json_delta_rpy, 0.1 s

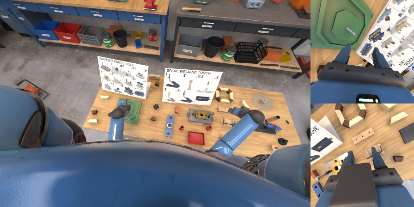R 477 -490 165, 48 -12 -87, -31 -95 -4, 54. L 422 282 137, 63 12 -77, 71 31 63, 65. Base. Camera 91 10 923, 43 7 -90, 17 -99 0

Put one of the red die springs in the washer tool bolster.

{"right": {"position": {"x": 2.2, "y": 10.9, "z": 3.4}, "rotation": {"roll": -5.7, "pitch": 2.1, "yaw": 7.1}}}
